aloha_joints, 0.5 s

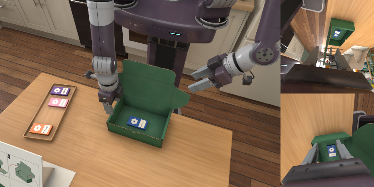R joints -15 43 28 91 2 18 -79, 430 -86 114, -1 1 -100, -100 -4 1, 58. L joints 29 10 44 106 47 52 -158, 331 192 260, 1 -65 -76, 100 1 1, 54. Torso joints 869. Base. Camera 813 163 741, -59 -21 -78, -35 94 1
[0.503, 0.178, 0.763, 1.847, 0.812, 0.910, -2.760, 0.57, -0.264, 0.753, 0.493, 1.592, 0.042, 0.313, -1.386, 0.62, 0.869, 0.000, 0.000, 0.000]

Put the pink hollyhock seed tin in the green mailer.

[0.504, 0.177, 0.763, 1.848, 0.812, 0.908, -2.760, 0.57, 0.103, 0.766, 0.503, 1.576, -0.002, 0.306, -1.787, 0.62, 0.869, 0.000, 0.000, 0.000]
